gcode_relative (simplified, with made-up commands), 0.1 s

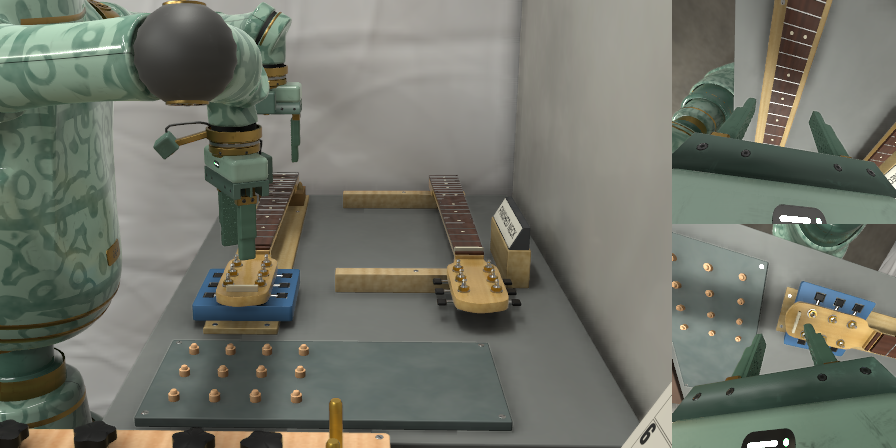R 342 -94 114, 0 0 -100, -46 89 0, 54. L 343 313 141, 0 0 -100, 100 0 0, 75. Base. Camera 502 -1183 469, -3 96 -29, 100 3 -1

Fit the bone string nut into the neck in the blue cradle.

T1 G91 G1 X0.0 Y1.1 Z-1.3 A0.0 B-0.5 C-9.6 S20.3
